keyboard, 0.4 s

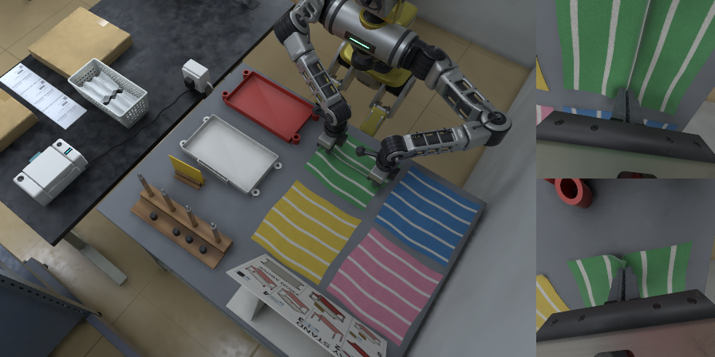R 200 1212 721, 0 100 0, 62 0 79, 3. L 347 1211 601, 0 100 0, 62 0 79, 2. Base. Camera 1236, -1 89 45, 100 1 0

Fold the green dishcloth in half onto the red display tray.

R> r27 z3 L> r26 z3
